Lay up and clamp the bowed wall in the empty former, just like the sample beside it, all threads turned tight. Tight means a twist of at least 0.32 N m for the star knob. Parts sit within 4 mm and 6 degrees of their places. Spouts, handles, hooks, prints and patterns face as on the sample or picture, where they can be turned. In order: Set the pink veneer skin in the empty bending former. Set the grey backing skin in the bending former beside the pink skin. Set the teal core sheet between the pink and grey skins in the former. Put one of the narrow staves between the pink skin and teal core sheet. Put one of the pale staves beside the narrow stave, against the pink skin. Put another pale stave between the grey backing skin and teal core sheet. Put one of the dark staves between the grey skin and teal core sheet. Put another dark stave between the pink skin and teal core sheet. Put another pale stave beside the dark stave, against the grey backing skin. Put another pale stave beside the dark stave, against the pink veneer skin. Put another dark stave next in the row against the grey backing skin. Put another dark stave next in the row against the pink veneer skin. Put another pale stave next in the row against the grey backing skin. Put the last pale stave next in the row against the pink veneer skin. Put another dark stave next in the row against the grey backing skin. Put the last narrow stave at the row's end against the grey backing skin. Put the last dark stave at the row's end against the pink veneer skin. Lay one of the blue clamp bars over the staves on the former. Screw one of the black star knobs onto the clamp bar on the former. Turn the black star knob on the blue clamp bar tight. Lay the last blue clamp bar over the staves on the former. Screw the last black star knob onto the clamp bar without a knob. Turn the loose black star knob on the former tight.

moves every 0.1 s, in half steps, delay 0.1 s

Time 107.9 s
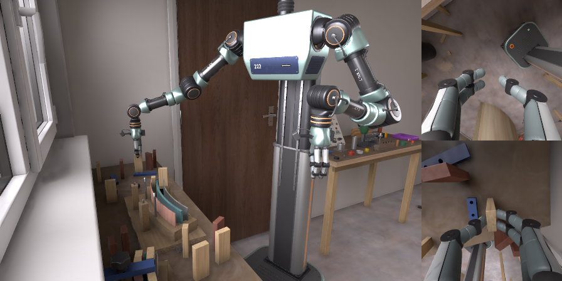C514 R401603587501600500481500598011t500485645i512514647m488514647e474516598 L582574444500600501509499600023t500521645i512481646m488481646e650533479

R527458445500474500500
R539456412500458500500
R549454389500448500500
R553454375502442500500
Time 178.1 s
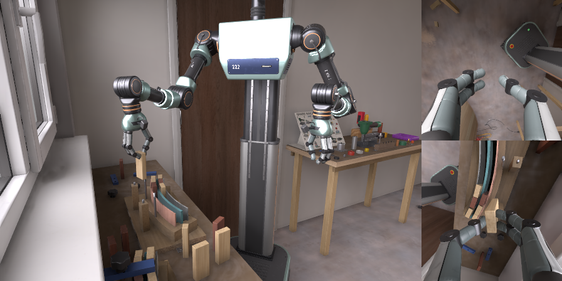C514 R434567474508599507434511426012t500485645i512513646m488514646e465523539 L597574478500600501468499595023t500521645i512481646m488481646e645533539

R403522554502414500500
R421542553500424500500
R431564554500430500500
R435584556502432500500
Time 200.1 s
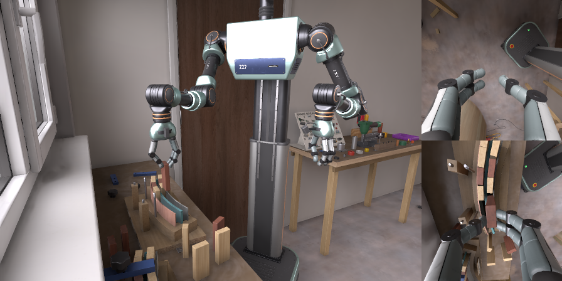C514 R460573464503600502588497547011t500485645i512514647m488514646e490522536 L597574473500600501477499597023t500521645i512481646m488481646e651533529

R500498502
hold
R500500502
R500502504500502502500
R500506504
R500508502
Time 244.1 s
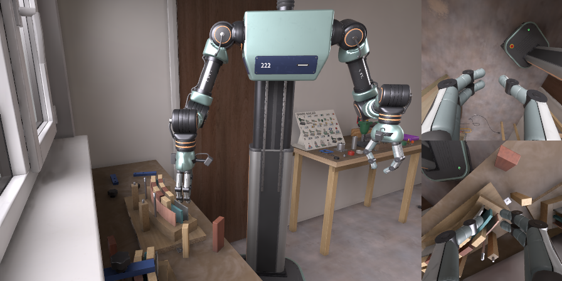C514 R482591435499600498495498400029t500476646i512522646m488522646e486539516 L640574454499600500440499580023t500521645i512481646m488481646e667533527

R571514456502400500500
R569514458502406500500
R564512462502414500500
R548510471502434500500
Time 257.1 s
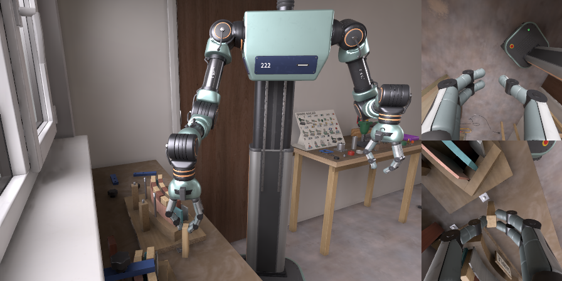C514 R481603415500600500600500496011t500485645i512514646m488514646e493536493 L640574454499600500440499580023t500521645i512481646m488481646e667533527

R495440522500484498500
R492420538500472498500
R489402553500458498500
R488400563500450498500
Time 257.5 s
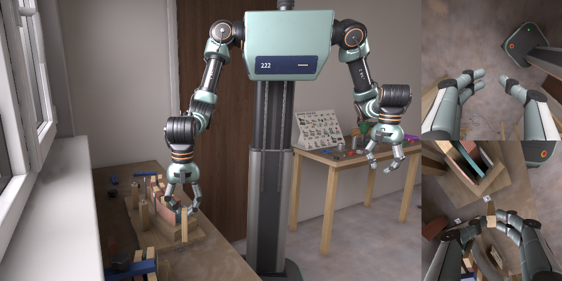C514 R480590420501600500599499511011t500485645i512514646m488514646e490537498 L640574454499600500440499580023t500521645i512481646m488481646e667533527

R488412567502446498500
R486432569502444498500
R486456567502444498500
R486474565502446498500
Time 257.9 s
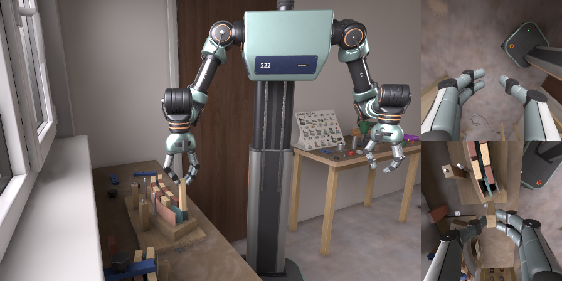C514 R477574434502600500588499548011t500485645i512514646m488514646e478535509 L640574454499600500440499580023t500521645i512481646m488481646e667533527

R491494550502460498500
R494506532502474500500
R499508516
hold
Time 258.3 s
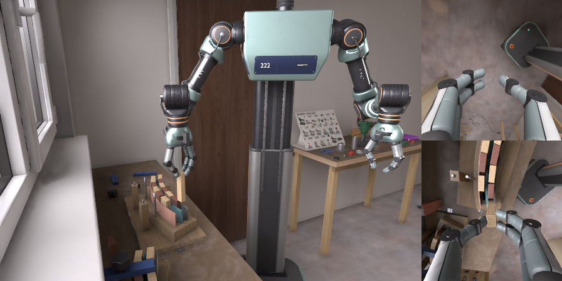C514 R475573443502600502573498568011t500485645i512514646m488514646e469532518 L640574454499600500440499580023t500521645i512481646m488481646e667533527

R500498500500500500500
hold
R500498502
hold
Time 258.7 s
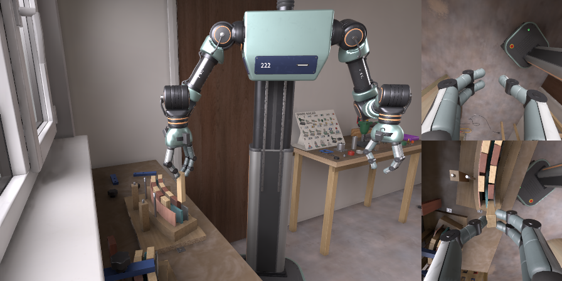C514 R475573442502600502573497569011t500485645i512514646m488514646e469532519 L640574454499600500440499580023t500521645i512481646m488481646e667533527

hold
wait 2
R500500504
hold
hold
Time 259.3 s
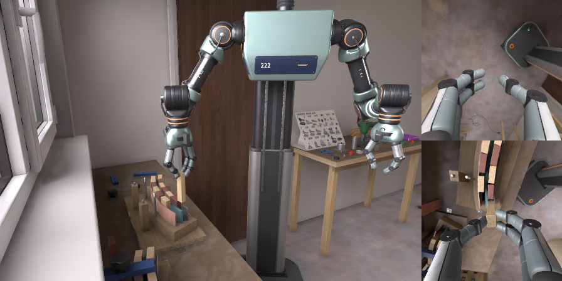C514 R475574443502600502573497568011t500485645i512514646m488514646e469532519 L640574454499600500440499580023t500521645i512481646m488481646e667533527

hold
R502500502
R502502500500498500500
R502506502
R502508502
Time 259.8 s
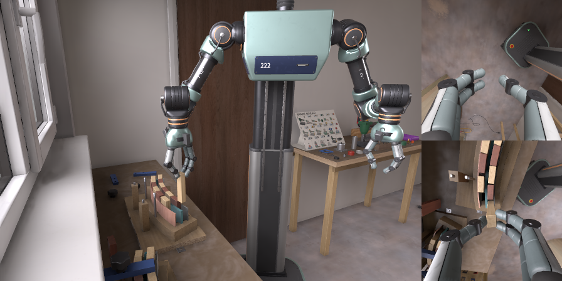C514 R475574443502600502573497569011t500485645i512514646m488514646e470532519 L640574454499600500440499580023t500521645i512481646m488481646e667533527

R502510502
R500510502
R500512502
R500512502
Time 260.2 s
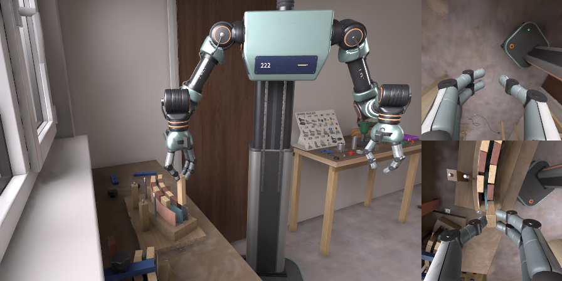C514 R475576443502600502572497569011t500485645i512514646m488514646e471533520 L640574454499600500440499580023t500521645i512481646m488481646e667533527

R502510502
R500510502
R500510502
R500510502
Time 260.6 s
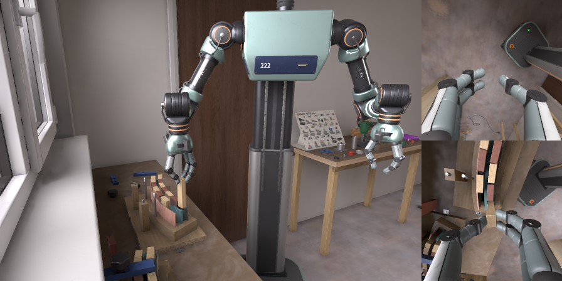C514 R475579443502600502572497569011t500485645i512514646m488514646e472533520 L640574454499600500440499580023t500521645i512481646m488481646e667533527

R502506502
hold
hold
hold
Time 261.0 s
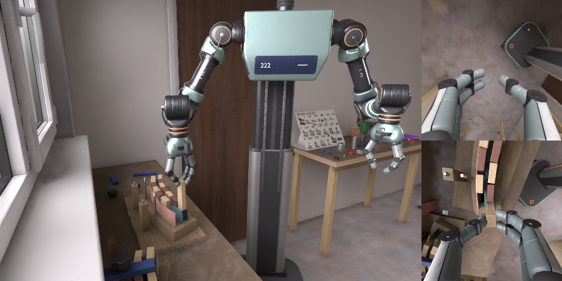C514 R475581443502600502572497569011t500485645i512514646m488514646e473534520 L640574454499600500440499580023t500521645i512481646m488481646e667533527

R498512504
R496526506
R496538508500502500500
R496536508
R498530506
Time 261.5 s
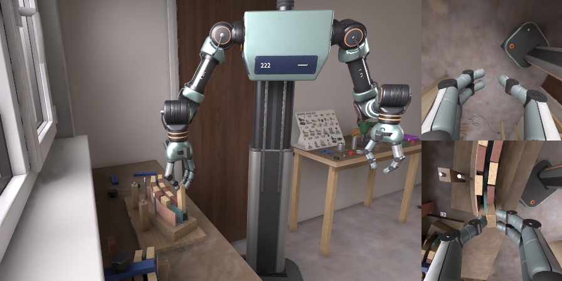C514 R475585443502600502573497569011t500485645i512514646m488514646e474534521 L640574454499600500440499580023t500521645i512481646m488481646e667533527

R500520502
R502516502
R502520502
R502532502
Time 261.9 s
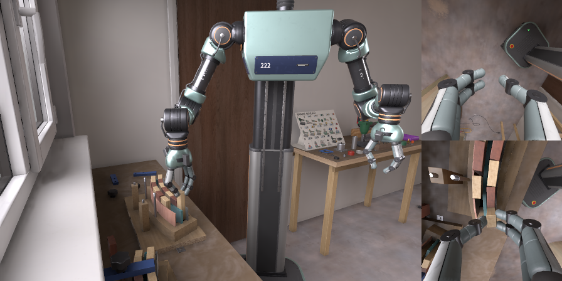C514 R474591444502600502573497568011t500485645i512514646m488514646e476535522 L640574454499600500440499580023t500521645i512481646m488481646e667533527

R502540500i500487494
R502538502
R502524502
R502512502
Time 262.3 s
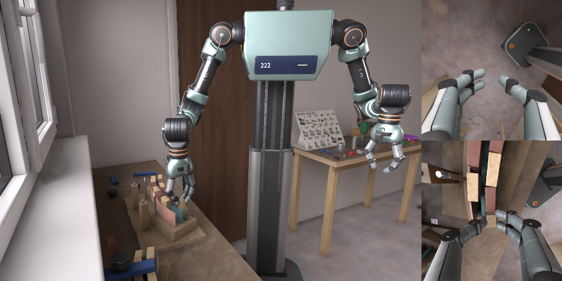C514 R475598444502600502573497568011t500485645i512514646m488514646e479537522 L640574454499600500440499580023t500521645i512481646m488481646e667533527

hold
hold
hold
R500498502500500500500
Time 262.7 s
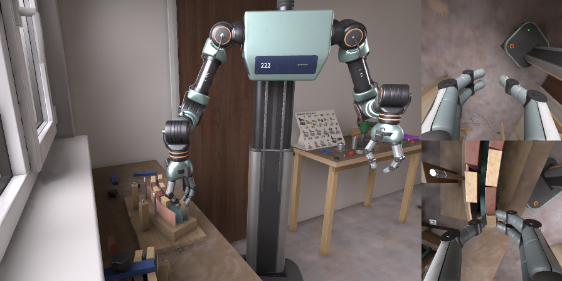C514 R475599444501600502573498568011t500485645i512514646m488514646e480537522 L640574454499600500440499580023t500521645i512481646m488481646e667533527

hold
R500500502
hold
R500498502
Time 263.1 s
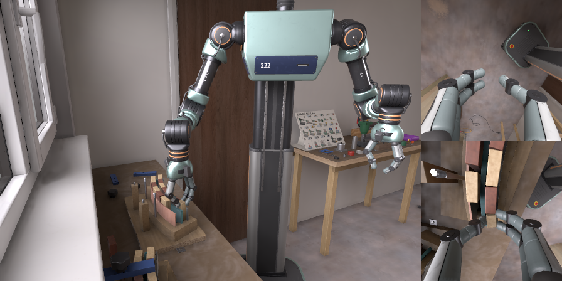C514 R475599444501600502573498568011t500485645i512514646m488514646e480537522 L640574454499600500440499580023t500521645i512481646m488481646e667533527

hold
hold
hold
Rt500515494i500488496
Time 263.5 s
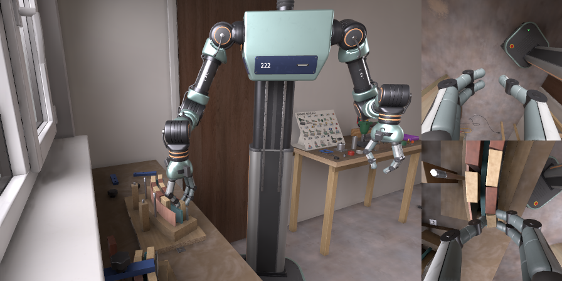C514 R475599444502600502573498568011t500485645i512514646m488514646e479537522 L640574454499600500440499580023t500521645i512481646m488481646e667533527

Rt500507497i500494498m500494498
Rt500499500i500500499m500501500
Rt500498500i500501500m500502500
Rt500498500i500503500m500503500
Rt500498500
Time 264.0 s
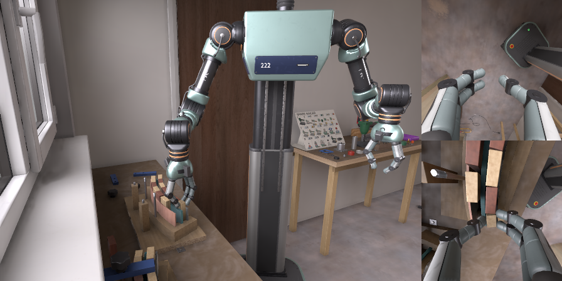C514 R475599444501600502573498568015t500483645i512515646m488515647e479537522 L640574454499600500440499580023t500521645i512481646m488481646e667533527

hold
Ri500501500m500502500
Rt500499500i500501500m500502500
Ri500501500
Rt500499500i500501500
hold
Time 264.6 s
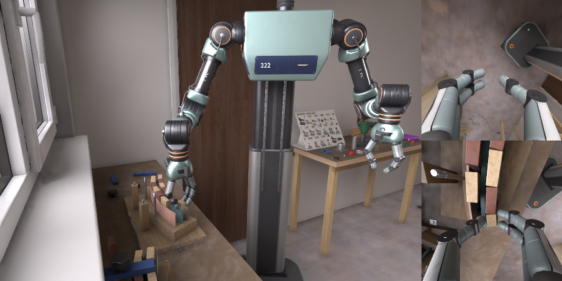C514 R475599444501600502573498568021t500481645i512518646m488519647e479537522 L640574454499600500440499580023t500521645i512481646m488481646e667533527

hold
R502484502t500496500i500505500m500504500
R500470502
R494460496498502502500
R485460485496504504500
R468474466491506510500
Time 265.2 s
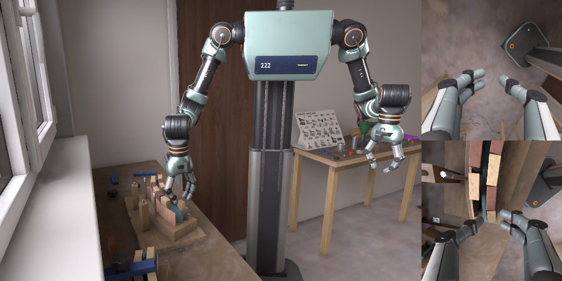C514 R474595443501600501573498568028t500477645i512522646m488522647e478536522 L640574454499600500440499580023t500521645i512481646m488481646e667533527

R451490445489508515500
R430504424485512521500
R417508407481516525500
R412512403478518527500
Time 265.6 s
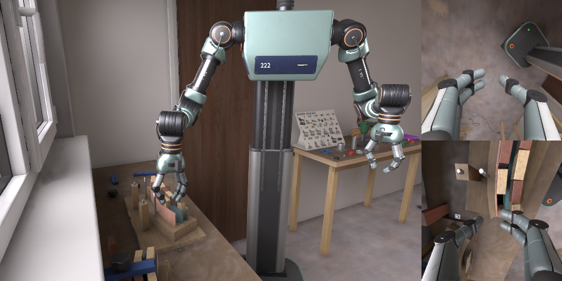C514 R465592432491599494577510563029t500477645i512523646m488523647e477535515 L640574454499600500440499580023t500521645i512481646m488481646e667533527

R410512401478516529500
R417512409480514527500
R429510418483514525500
R445506439487510519500
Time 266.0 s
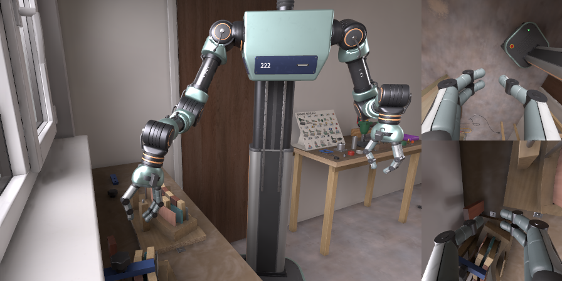C514 R446595412472595483579532552029t500477645i512523646m488523647e479533500 L640574454499600500440499580023t500521645i512481646m488481646e667533527

R468502462491506514500
R485500483
hold
hold
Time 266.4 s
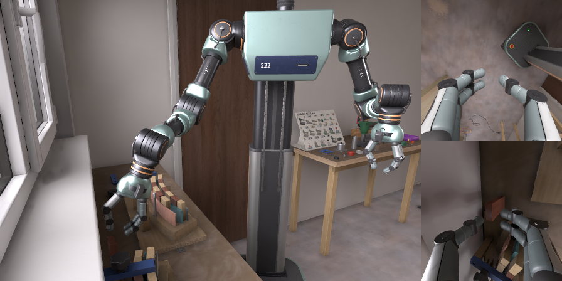C514 R438596402462590479578543545029t500477645i512523646m488523647e481530490 L640574454499600500440499580023t500521645i512481646m488481646e667533527

hold
R498506502
R494516500
R486530495
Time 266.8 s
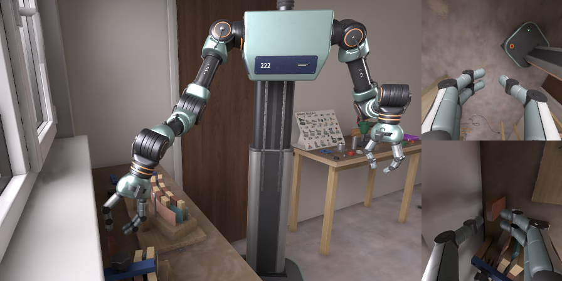C514 R438596402462590478578544545029t500477645i512523646m488523647e481530490 L640574454499600500440499580023t500521645i512481646m488481646e667533527

R482540491
R486534491
R492524496
R496510500
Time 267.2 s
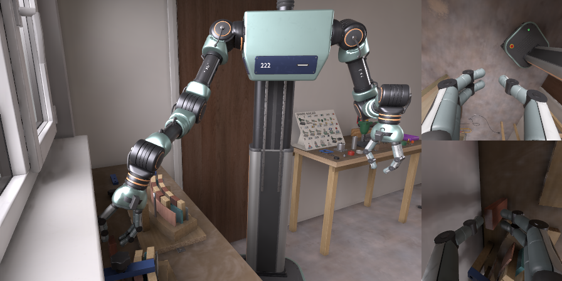C514 R435604400462590479578543545029t500477645i512523646m488523647e481528485 L640574454499600500440499580023t500521645i512481646m488481646e667533527

hold
hold
Rt500503501i500497501m500495500
Rt500504501i500496501
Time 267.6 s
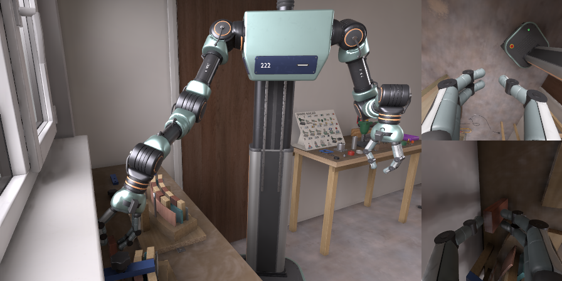C514 R434605400462590478578544545029t500477645i512523646m488522647e482527484 L640574454499600500440499580023t500521645i512481646m488481646e667533527

Rt500504500i500495500m500495500
Rt500506500i500494500m500495500
Rt500506500i500494500m500495500
Rt500503500i500494500m500494500
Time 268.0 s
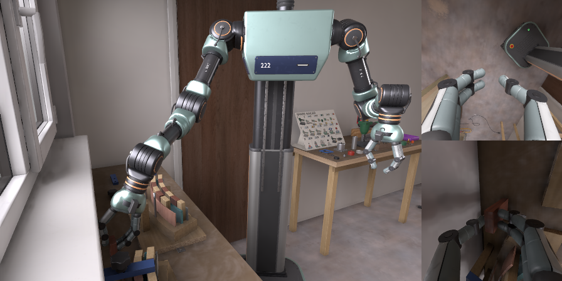C514 R434605400462590479578544545019t500482646i512518647m488517647e482527484 L640574454499600500440499580023t500521645i512481646m488481646e667533527

Rt500504498i500497498m500497498
Rt500509496i500493497m500493497
Rt500516493i500489495m500489495
Rt500516493i500488495m500488495
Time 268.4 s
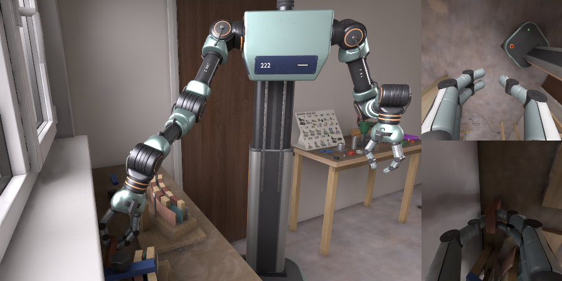C514 R434605400462590479578544545014t500484645i512515646m488515646e482527484 L640574454499600500440499580023t500521645i512481646m488481646e667533527

Rt500515493i500487495m500486495
R504492504
R506484506t500514494
R510474509
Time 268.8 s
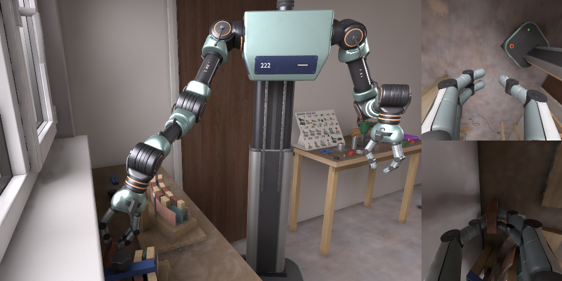C514 R435605400462590479578543545012t500486644i512515646m488515647e482527484 L640574454499600500440499580023t500521645i512481646m488481646e667533527

R514462509
R519458511
R519458511
R512472509
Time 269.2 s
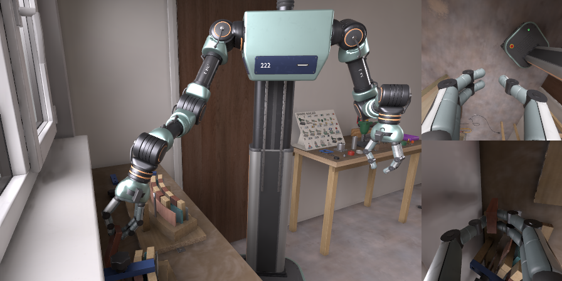C514 R438598402462590478578544545012t500486644i512515646m488515647e481530489 L640574454499600500440499580023t500521645i512481646m488481646e667533527

R504486504500502500500
R500496502
hold
hold
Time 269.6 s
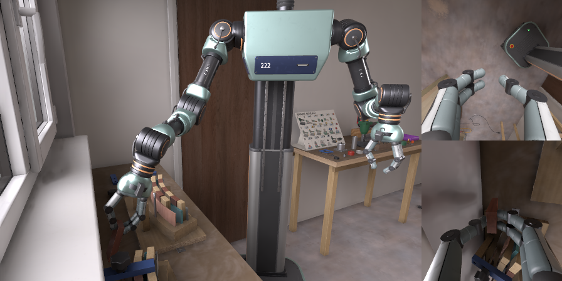C514 R439595402462590479578544544012t500486644i512515646m488515647e481530491 L640574454499600500440499580023t500521645i512481646m488481646e667533527

R504496506500508500500
R507492510500520498500
R515484517500538496500
R521478523502556494500
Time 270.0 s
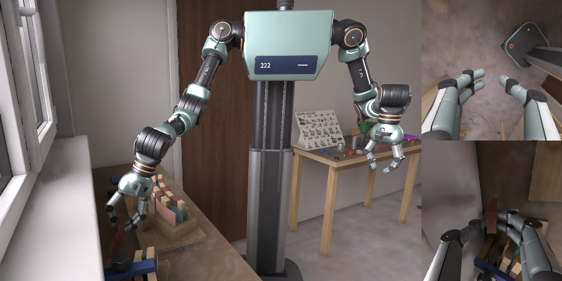C514 R439595404461590482583543537012t500486644i512515646m488515647e481531491 L640574454499600500440499580023t500521645i512481646m488481646e667533527

R528476530500570492500
R528474534501576490500
R530472538499582490500
R526472538499582490500
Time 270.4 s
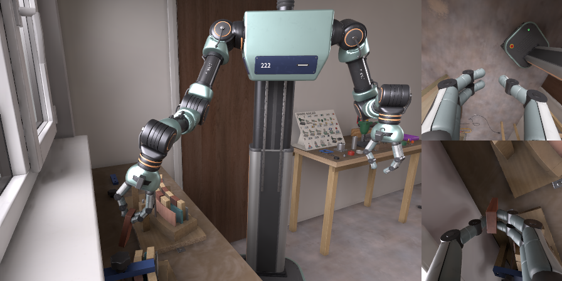C514 R445590410463593502593537493012t500486644i512515646m488515647e484530487 L640574454499600500440499580023t500521645i512481646m488481646e667533527

R528472538497584490500
R526472538495584490500
R528472538494582492500
R526472538492580494500t500513495i500486495m500485494
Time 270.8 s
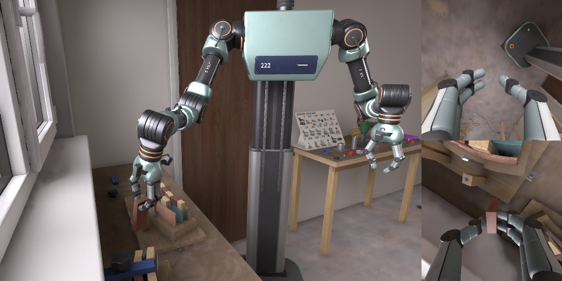C514 R451585418476595518575530442012t500486644i512515646m488515647e483528485 L640574454499600500440499580023t500521645i512481646m488481646e667533527

R526472540492582494500
R526474540492582496500
R526472540490584495500
R528474540490580497500
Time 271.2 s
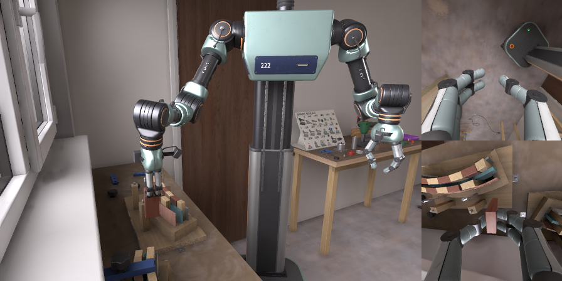C514 R456579425491597522532524408012t500485645i512515646m488514647e478528489 L640574454499600500440499580023t500521645i512481646m488481646e667533527

R528472540490582499500
R528472540490582501500
R528476540490582501500
R528482540490580501500
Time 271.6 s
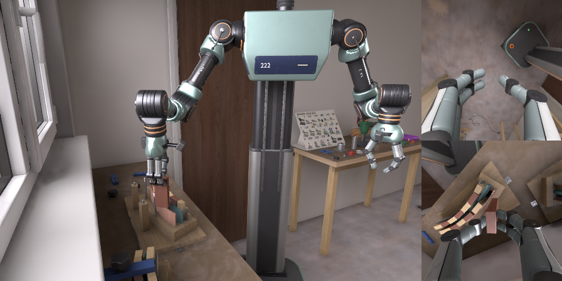C514 R462574433502599516477516404012t500485645i512515646m488514647e471529500 L640574454499600500440499580023t500521645i512481646m488481646e667533527

R526490538492576504500
R522498531494564504500
R517506523496546502500
R511512513498528502500
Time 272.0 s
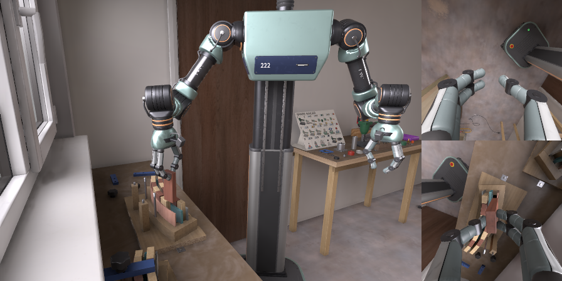C514 R467573440506599509434510426012t500485645i512515646m488514647e465528512 L640574454499600500440499580023t500521645i512481646m488481646e667533527

R506510506500512500500
R502504502500504500500
hold
hold
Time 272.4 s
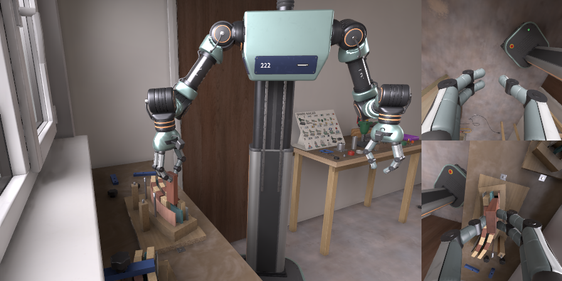C514 R468575440507599508427510432012t500485645i512515646m488514647e465528515 L640574454499600500440499580023t500521645i512481646m488481646e667533527

R500498504
R500500504500500498500
R498504504500502498500
R498508502500502498500
R498510502
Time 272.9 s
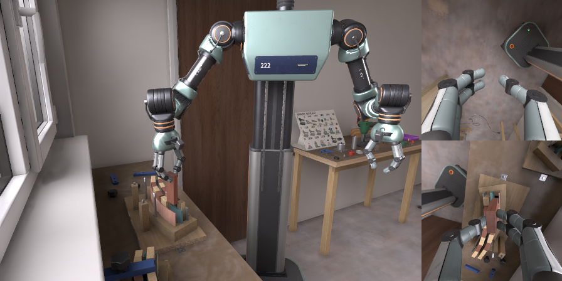C514 R468575441508599508427511432012t500485645i512515646m488514647e465528515 L640574454499600500440499580023t500521645i512481646m488481646e667533527

R500510502
R502510502
R502510502
R502510502
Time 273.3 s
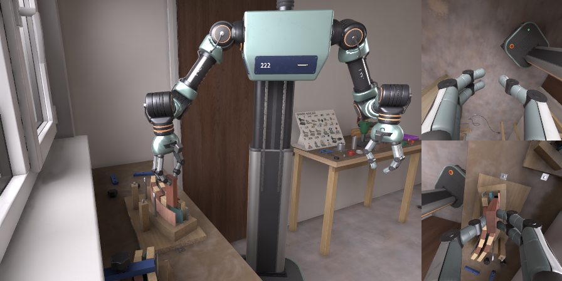C514 R468578441508599508427511433012t500485645i512515646m488514647e465529515 L640574454499600500440499580023t500521645i512481646m488481646e667533527

R500510502
R500510502
R500510502
R502510502
